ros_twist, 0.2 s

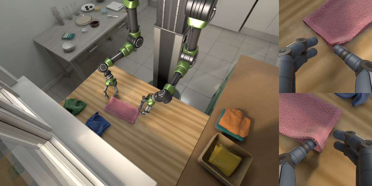R 503 -178 843, 67 30 -68, 59 -77 24, 29, tips 0 -24 145, 12 22 146, -12 22 146. L 469 100 844, 66 -32 -68, -60 -76 -23, 28, tips 0 23 145, 12 -22 147, -12 -22 147. Base. Camera 820 407 1833, -40 -35 -85, -57 82 -7

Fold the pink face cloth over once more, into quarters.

right_twist: {linear: {x: 0.005, y: -0.020, z: 0.041}, angular: {x: 0.03, y: 0.18, z: -0.09}}
right_gripper: {position: 0.030}
right_thumb: {thumb_x: 0.000, thumb_y: -0.005, thumb_z: -0.001}
right_index: {index_x: 0.000, index_y: 0.000, index_z: 0.000}
right_middle: {middle_x: 0.000, middle_y: 0.000, middle_z: 0.000}
left_twist: {linear: {x: -0.005, y: 0.032, z: 0.045}, angular: {x: -0.03, y: 0.14, z: 0.09}}
left_gripper: {position: 0.030}
left_thumb: {thumb_x: 0.000, thumb_y: 0.006, thumb_z: 0.000}
left_index: {index_x: 0.000, index_y: -0.009, index_z: 0.000}
left_middle: {middle_x: 0.000, middle_y: -0.007, middle_z: 0.000}
cmd_vel: {linear: {x: 0.000, y: 0.000}, angular: {z: 0.00}}
